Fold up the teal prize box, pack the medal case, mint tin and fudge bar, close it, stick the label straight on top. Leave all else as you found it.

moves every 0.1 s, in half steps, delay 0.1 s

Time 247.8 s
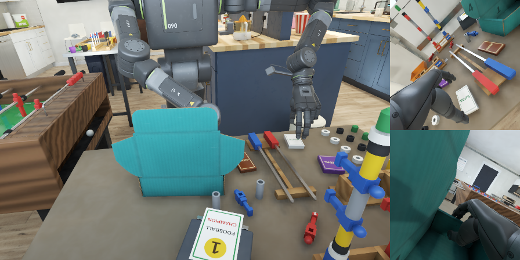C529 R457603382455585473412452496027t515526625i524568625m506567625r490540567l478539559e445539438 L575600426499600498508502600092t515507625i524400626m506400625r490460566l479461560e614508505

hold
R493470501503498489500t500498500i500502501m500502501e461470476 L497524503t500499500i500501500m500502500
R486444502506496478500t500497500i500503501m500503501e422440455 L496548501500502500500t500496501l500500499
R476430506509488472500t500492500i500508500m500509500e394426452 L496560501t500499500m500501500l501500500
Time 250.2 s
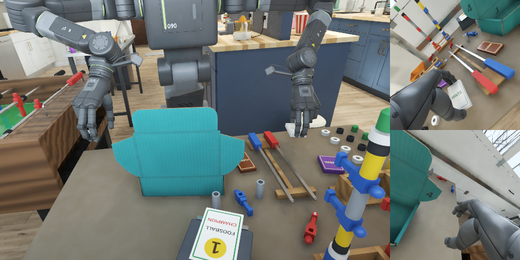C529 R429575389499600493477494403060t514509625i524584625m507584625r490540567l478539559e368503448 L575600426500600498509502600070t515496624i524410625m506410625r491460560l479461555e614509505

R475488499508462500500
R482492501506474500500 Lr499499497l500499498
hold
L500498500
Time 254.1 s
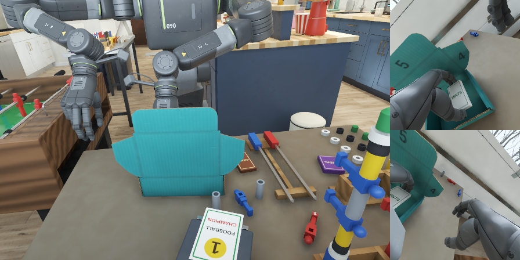C529 R425574389500600498498498400060t514509625i524584625m507584625r490540567l478539559e362501455 L468591386500600499503501600070t514496624i523410626m507410625r490457556l478458551e539520444

L503572494t501488500i499506500e479584528
L504570499e481576529
L503556503e482560525
L501538504e487540518
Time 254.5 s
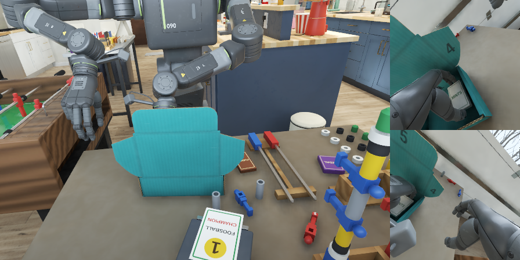C529 R425574389500600498498498400060t514509625i524584625m507584625r490540567l478539559e362501455 L467605384500600499503501600070t515496624i523410626m507410625r490457556l478458551e534536449

L501516501
hold
L501498501
hold
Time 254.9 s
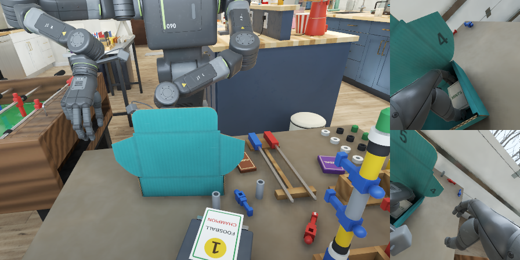C529 R425574389500600498498498400060t514509625i524584625m507584625r490540567l478539559e362501455 L467610384500600499503501600070t515496624i523411626m507410625r490457556l478458551e533541452

hold
L503496503500498500500
Lt501491500i500504500m500505500
L501498501t500497500i500501500m500502500
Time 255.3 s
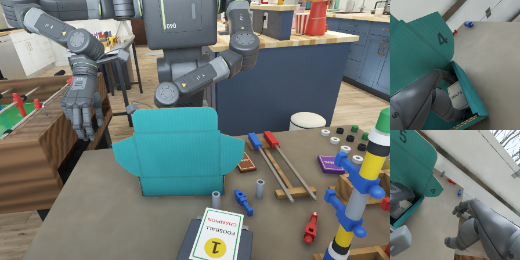C529 R425574389500600498498498400060t514509625i524584625m507584625r490540567l478539559e362501455 L467610384500600498502502600070t515496624i523411626m507410625r490457556l478458551e533541452

L501498501t500501500i500499500m500499500
Lt500501500i500499500
Lt500501500i500498500m500498500
Lt500502500i500497500m500497500
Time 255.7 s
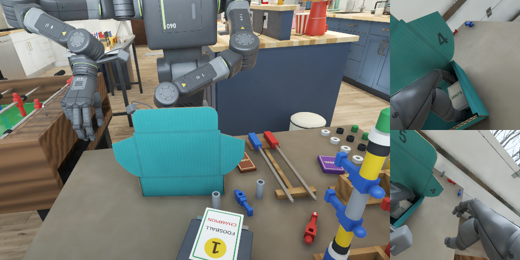C529 R425574389500600498498498400060t514509625i524584625m507584625r490540567l478539559e362501455 L467610384500600499502501600074t515498624i523409626m507409625r490457556l478458551e533541452

Lt500503500i500497500m500496500
Li500499500
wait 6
L501492501
L501468501
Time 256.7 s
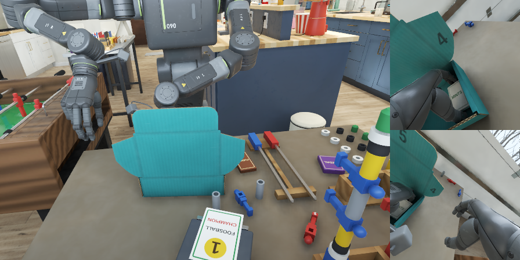C529 R425574389500600498498498400060t514509625i524584625m507584625r490540567l478539559e362501455 L467610384500600499502501600080t515501624i523407626m507405625r490457556l478458551e533541452

L501442501
L501424504
L501420507r500501501l500500501
L503422511i500499500r500502504l501502504e519464485
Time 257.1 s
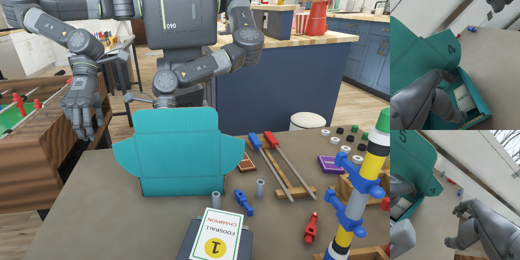C529 R425574389500600498498498400060t514509625i524584625m507584625r490540567l478539559e362501455 L467600385500600498502502600080t515501624i523407626m507405625r490457556l478458551e536538450

L508428514t500502500i500497500m499498500l500501503e523464486
L540450520500498500500t500508500i500491500m499492500r500502506l500501504
L579478525500494500500t500511499m499489500r500500504l500500503
L604496526500490500500i500493499r500500504l500500503
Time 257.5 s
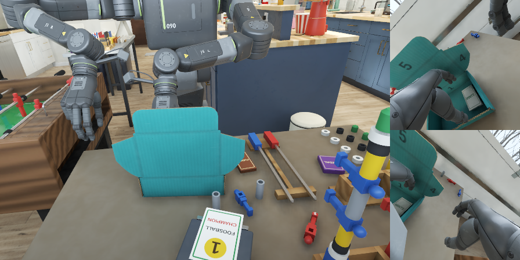C529 R425574389500600498498498400060t514509625i524584625m507584625r490540567l478539559e362501455 L472588387500600498501502600092t515507624i524399626m506400626r490459561l478459555e541532448

L608498527500490500500i500496499r500500502e593500522
L607498526500492500500r500501503l500500502e590494525
L605498527501492499500l501502503e588492529
L605498527501492499500e585494535
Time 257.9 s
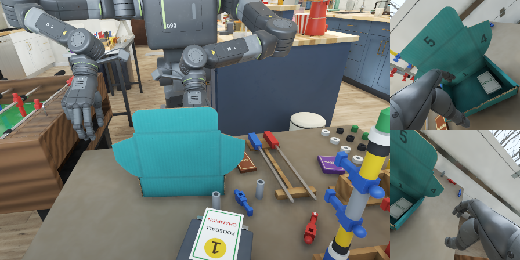C529 R425574389500600498498498400060t514509625i524584625m507584625r490540567l478539559e362501455 L492588392500600498495502600096t515512623i524394624m506394625r490460565l478460558e560532452

L604498526500490500500l501501501e582494540
L607498526500490500500e581492545
L605500527500490500500e578490547
L598506525501492501500
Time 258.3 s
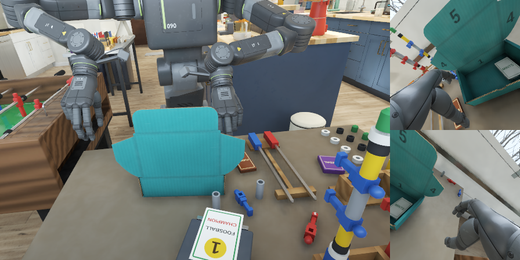C529 R425574389500600498498498400060t515509625i524584625m507584625r490540567l478539559e361501455 L512588397500600498488502599096t515513623i524394624m506394625r490460566l479461560e577531460

L584518522501492501500
L558548514501492499500
L529570508501492499500
L508558503500494500500
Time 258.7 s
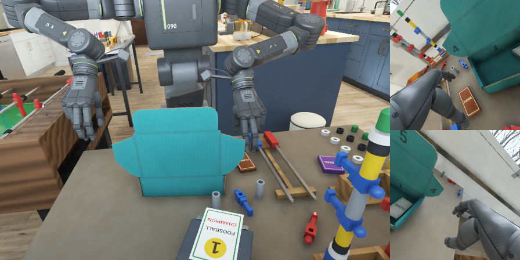C529 R425574389500600498498498400060t514509625i524584625m507584625r490540567l478539559e361501455 L527594400500600499483502599096t515513623i524394624m506394625r490460566l479461560e588531469

hold
hold
L500498503
hold
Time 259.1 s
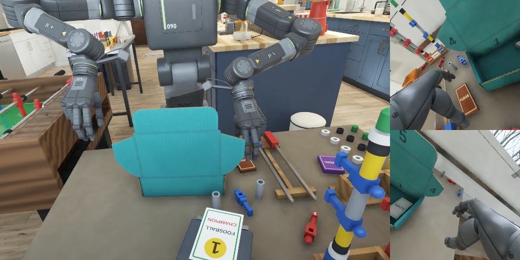C529 R425574389500600498498498400060t514509625i524584625m507584625r490540567l478539559e361501455 L527600400500600498481502598096t515513623i524394624m506394625r490460566l479461560e587535470

hold
L501498501
L503498503
hold
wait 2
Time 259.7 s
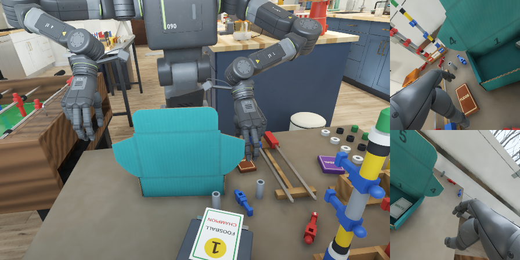C529 R425574389500600498498498400060t515509625i524584625m507584625r490540567l478539559e361501455 L527600400500600498481502598096t515513623i524394624m506394625r490460566l479461560e587535470

L501522501500498500500t500498501i500502501m500502500e492506497
L500546500500496500500t500495501i500504501e484518498
L499560501500496500500t500498501i500502501e482524498
L500552503e486524502
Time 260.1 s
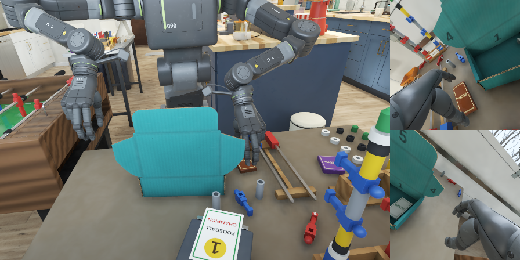C529 R425574389500600498498498400060t514509625i524584625m507584625r490540567l478539559e361501455 L527606400500600499480501598096t515509624i523399626m506395625r490460566l479461560e586536470

L500530503
hold
hold
Lt500495501i500501500m500502500
Lt500493501i500503500m500505500
